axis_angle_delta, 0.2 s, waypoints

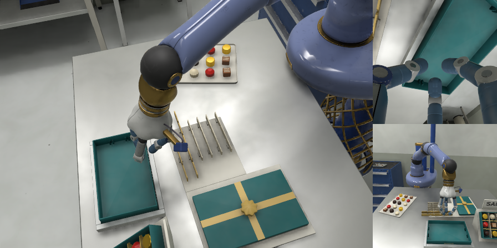R 666 336 1006, 28 3 -96, 95 12 28, 20, tips 0 -18 146, 15 9 146, -15 9 146. Camera 581 743 1657, -2 -58 -82, -99 12 -6

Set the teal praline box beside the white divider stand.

position: 0.5 0.3 -0.3; rotation: 0.35 -0.74 -0.57 1.1; gripper: 2.0; thumb: 0.0 0.0 -0.1; index: 0.0 0.0 0.0; middle: 0.0 0.0 0.0
